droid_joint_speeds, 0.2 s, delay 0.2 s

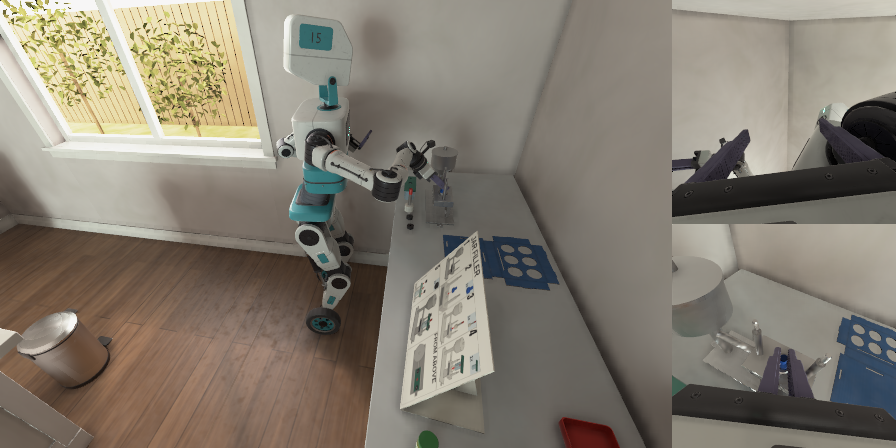R joints 81 40 -89 118 -141 71 72, 558 -96 147, 69 16 -70, 23 -97 0, 12. L joints -60 -8 20 138 -22 84 -50, 179 188 328, 43 -46 77, -79 22 58, 128. Torso joints 373. Base. Camera 251 -1270 823, -12 79 -60, 99 10 -6

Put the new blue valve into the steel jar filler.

[0.00, 0.00, 0.00, 0.00, -0.02, 0.00, 0.01, 0.75, 0.00, 0.00, 0.00, 0.00, 0.00, 0.00, 0.00, 0.00, 0.000, 0.000, 0.000, 0.00]
